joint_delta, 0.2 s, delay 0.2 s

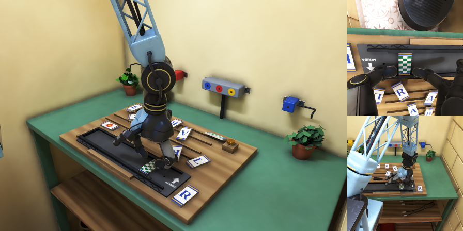R joints 29 34 8 128 3 23 -131, 515 -156 872, -4 12 -99, -27 95 12, 35, tips 0 -30 158, 30 124 157, 0 28 160, -30 124 157. Torso joints 541. Camera 231 -704 1330, 49 75 -45, 84 -55 1

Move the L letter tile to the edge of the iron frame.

R486530481396554573558499t500500500i500500500m500500500r500499500 T499
